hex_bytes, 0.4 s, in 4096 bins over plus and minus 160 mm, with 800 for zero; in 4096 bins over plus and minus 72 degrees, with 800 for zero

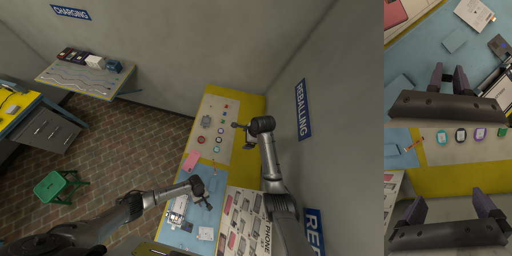R 301 658 258, -1 100 1, 19 -1 98, 94. L 63 897 -60, 23 81 -54, -92 0 -39, 24. Base. Camera 1799, 0 90 44, 100 0 0

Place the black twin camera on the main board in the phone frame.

800800800800800800000938B936C99067FC69FC21800800800
